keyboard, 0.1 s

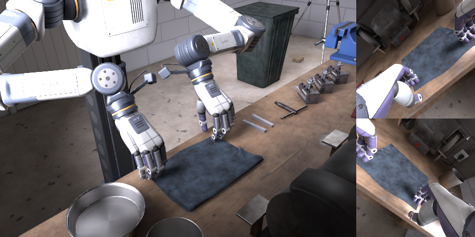R -89 474 562, -4 100 5, 70 6 -71, 28, tips 15 26 124, 21 68 125, 4 68 125, -13 69 121, -28 71 109. L 65 473 692, -4 100 5, -58 -6 81, 28, tips 15 -25 125, 21 -69 126, 4 -68 125, -13 -69 122, -28 -71 109. Base. Camera 1371, -3 52 85, 100 5 0

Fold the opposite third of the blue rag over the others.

R> a1 L> a1
